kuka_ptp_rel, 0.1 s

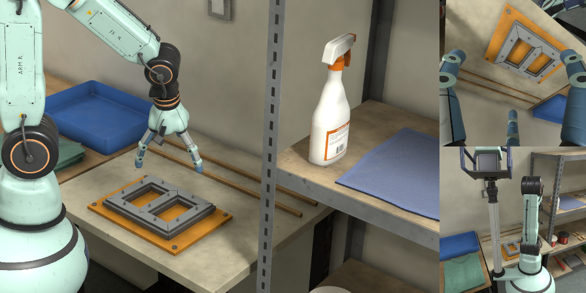R joints 15 -11 137 20 42 -143, 292 -28 235, 14 16 -98, -41 91 9, 142, tips 0 -82 146, 71 41 146, -71 41 147. Torso joints 273. Base. Camera -284 -1432 1059, 39 79 -47, 90 -44 1

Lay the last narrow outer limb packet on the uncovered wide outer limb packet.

PTP_REL {A1 0.32, A2 -0.06, A3 -0.13, A4 0.01, A5 0.28, A6 -0.26}
